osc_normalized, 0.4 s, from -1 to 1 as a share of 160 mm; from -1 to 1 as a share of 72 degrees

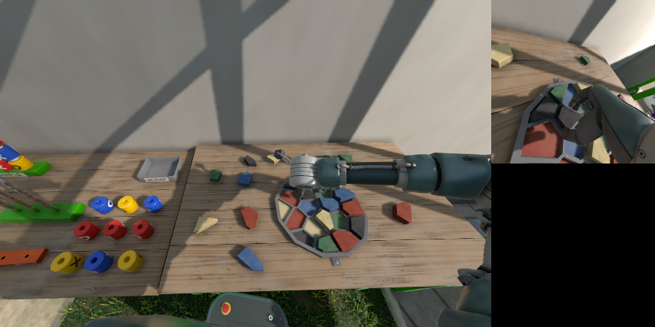R 487 -158 41, -1 0 -100, 71 -70 0, 44, tips 15 18 124, 24 76 125, 6 79 125, -10 40 58, -22 40 53. Base. Camera 132 9 551, 66 10 -74, 15 -99 0

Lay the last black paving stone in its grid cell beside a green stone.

[0.141, 0.224, 0.127, -0.005, -0.001, 0.007, 0.05, 0.002, -0.002, 0.000, 0.000, -0.003, 0.000, 0.000, -0.017, 0.000, 0.001, -0.003, 0.027, 0.004, -0.013, 0.019, 0.000, 0.000, 0.000]
